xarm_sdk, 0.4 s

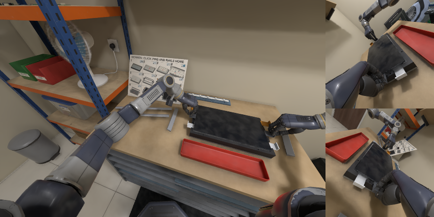R 406 -562 63, 14 10 -98, 46 87 16, 0, tips 15 41 124, 23 52 125, 6 54 125, -9 40 58, -21 40 52. L 553 -176 66, 6 -18 -98, 23 96 -16, 0, tips 14 -41 124, 25 -52 125, 4 -55 125, -9 -41 57, -21 -41 52. Base. Camera 117 -6 514, 73 -2 -68, -3 -100 0
right.set_servo_cartesian([406.2, -561.8, 63.3, 171.0, 4.6, 151.4])
right.set_gripper_position(0)
right.move_thumb(14.6, 40.9, 123.8)
right.move_index(23.1, 51.8, 125.1)
right.move_middle(6.5, 53.9, 125.4)
right.move_ring(-9.3, 40.5, 57.7)
right.move_little(-21.1, 40.2, 52.1)
left.set_servo_cartesian([553.3, -176.5, 65.8, -170.8, 5.6, 167.3])
left.set_gripper_position(0)
left.move_thumb(13.6, -41.3, 123.6)
left.move_index(25.4, -51.6, 124.5)
left.move_middle(4.3, -54.6, 125.1)
left.move_ring(-9.5, -40.8, 57.3)
left.move_little(-21.4, -40.8, 51.9)
base.move(0.0, 0.0, 0.0)

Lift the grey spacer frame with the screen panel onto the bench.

right.set_servo_cartesian([406.4, -561.9, 66.3, 170.9, 4.7, 151.3])
right.move_thumb(19.9, 72.9, 106.6)
right.move_index(20.3, 37.7, 118.8)
right.move_middle(4.6, 35.9, 114.3)
right.move_ring(-10.3, 41.3, 56.9)
right.move_little(-21.4, 41.9, 50.5)
left.set_servo_cartesian([552.9, -176.9, 68.5, -170.9, 5.3, 167.3])
left.set_gripper_position(4)
left.move_thumb(20.2, -72.8, 107.4)
left.move_index(19.5, -38.2, 117.3)
left.move_middle(4.4, -38.7, 115.3)
left.move_ring(-10.5, -42.4, 55.8)
left.move_little(-21.0, -40.9, 51.9)
